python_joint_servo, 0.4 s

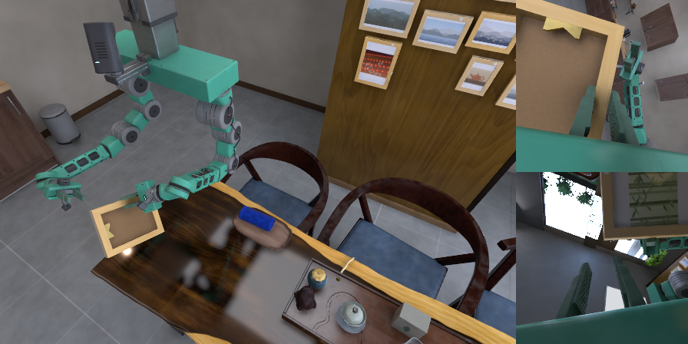R joints 2 -10 67 40 136 -107 96, 518 -22 464, 5 98 21, -82 16 -54, 37. L joints 9 -27 28 122 90 -97 -150, 425 91 415, 52 -79 -32, -38 -55 74, 22. Torso joints 394. Base. Camera 734 886 1289, -59 -36 -72, -52 85 0
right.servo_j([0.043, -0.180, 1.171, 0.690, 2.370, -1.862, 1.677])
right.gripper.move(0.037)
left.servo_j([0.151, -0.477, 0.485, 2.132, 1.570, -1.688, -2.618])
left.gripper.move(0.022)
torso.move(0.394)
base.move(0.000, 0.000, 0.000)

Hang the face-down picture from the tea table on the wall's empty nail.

right.servo_j([-0.008, -0.144, 1.157, 0.674, 2.390, -1.770, 1.629])
left.servo_j([0.216, -0.370, 0.529, 2.079, 1.910, -1.764, -2.561])
left.gripper.move(0.000)
torso.move(0.393)
